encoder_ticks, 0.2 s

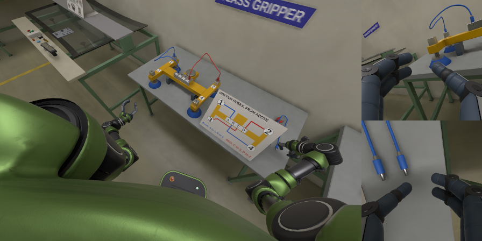R joints 44 15 92 36 -100 77, 498 -543 876, 18 -25 -95, -47 -87 14, 28, tips 0 -23 146, 12 22 146, -12 22 146. L joints 62 12 60 84 -92 -46, 514 548 907, 97 5 23, 15 -89 -42, 28, tips 0 23 145, 12 -22 146, -12 -22 146. Torso joints 643. Base. Camera 96 21 1631, 47 15 -87, 31 -95 0
2546,2224,3093,2453,905,2919,28,0,-23,146,12,22,146,-12,22,146,2749,2188,2731,2998,999,1520,28,0,23,145,12,-22,146,-12,-22,146,643,0,0,2048

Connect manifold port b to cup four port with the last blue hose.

2523,2385,2890,2503,809,2991,28,0,-23,146,12,22,146,-12,22,146,2752,2192,2728,2985,1001,1510,28,0,23,146,12,-21,146,-12,-22,146,643,0,0,2048
